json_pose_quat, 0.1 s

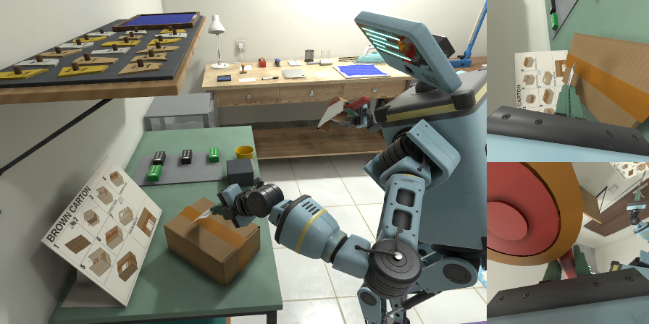R 435 -180 283, 28 78 56, -40 62 -67, 22. L 435 613 203, 84 11 -53, -53 -8 -85, 0. Base. Camera -141 1072 802, 60 -61 -51, -73 -69 -4
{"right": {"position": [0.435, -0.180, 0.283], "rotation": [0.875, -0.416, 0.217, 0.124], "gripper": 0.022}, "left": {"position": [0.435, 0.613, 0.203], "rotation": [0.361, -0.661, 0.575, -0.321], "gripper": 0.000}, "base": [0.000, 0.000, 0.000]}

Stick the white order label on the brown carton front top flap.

{"right": {"position": [0.435, -0.180, 0.284], "rotation": [0.875, -0.417, 0.213, 0.122], "gripper": 0.000}, "left": {"position": [0.426, 0.636, 0.199], "rotation": [0.396, -0.619, 0.570, -0.367], "gripper": 0.004}}
